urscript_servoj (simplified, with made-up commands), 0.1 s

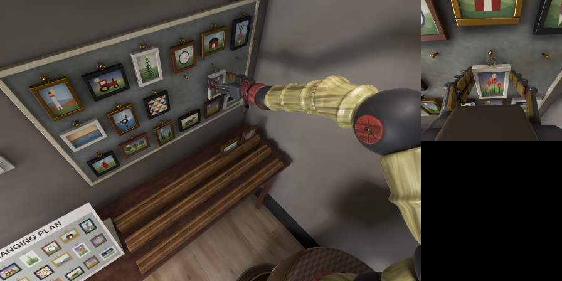R joints 22 8 48 73 -43 -30 33, 849 -221 488, 96 -2 -27, -2 -100 0, 89. Torso joints 248. Base. Camera 257 293 1037, 49 -39 -78, -62 -79 1
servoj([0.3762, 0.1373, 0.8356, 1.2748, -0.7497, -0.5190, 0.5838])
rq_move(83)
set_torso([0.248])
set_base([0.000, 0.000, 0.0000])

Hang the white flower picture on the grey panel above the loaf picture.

servoj([0.3710, 0.1533, 0.8056, 1.2618, -0.7738, -0.4973, 0.6157])
rq_move(104)
set_base([0.000, 0.000, 0.0003])
